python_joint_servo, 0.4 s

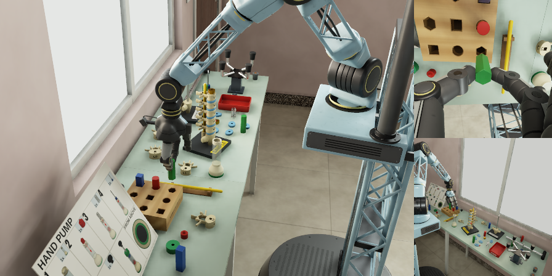R joints -63 41 -35 110 32 38 94, 574 352 977, 4 -4 -100, 9 -99 4, 17, tips 0 -21 175, 30 95 176, 0 19 178, -30 95 176. Torso joints 588. Camera 52 1510 1815, 28 -81 -51, -94 -33 2
arm.servo_j([-1.101, 0.714, -0.619, 1.925, 0.556, 0.668, 1.635])
arm.gripper.move(0.017)
arm.move_thumb(0.000, -0.021, 0.175)
arm.move_index(0.030, 0.095, 0.176)
arm.move_middle(0.000, 0.019, 0.178)
arm.move_ring(-0.030, 0.095, 0.176)
torso.move(0.588)

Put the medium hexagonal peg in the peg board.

arm.servo_j([-1.073, 0.737, -0.587, 1.933, 0.587, 0.629, 1.613])
arm.gripper.move(0.002)
arm.move_thumb(0.000, -0.006, 0.169)
arm.move_middle(0.000, -0.006, 0.167)
arm.move_ring(-0.030, 0.094, 0.176)
